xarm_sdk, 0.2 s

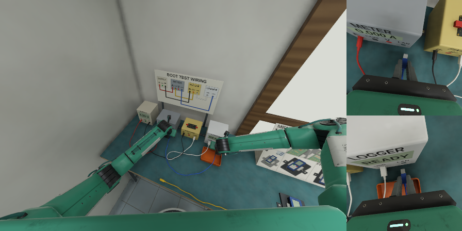R 532 -319 42, 39 -18 -91, -40 -92 1, 13. L 664 -4 46, 39 -18 -90, -41 -91 1, 13. Base. Camera 138 -5 776, 71 -2 -71, -3 -100 0
right.set_servo_cartesian([531.6, -318.8, 42.1, 179.6, -25.2, -23.5])
right.set_gripper_position(99)
left.set_servo_cartesian([663.9, -3.6, 45.8, 179.5, -25.2, -23.7])
left.set_gripper_position(99)
base.move(0.0, 0.0, 0.0)

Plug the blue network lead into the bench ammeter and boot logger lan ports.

right.set_servo_cartesian([537.2, -323.8, 41.9, 179.9, -25.6, -23.6])
right.set_gripper_position(0)
left.set_servo_cartesian([673.9, -2.8, 43.7, 179.5, -25.2, -23.7])
left.set_gripper_position(4)
base.move(0.1, -0.1, 0.0)
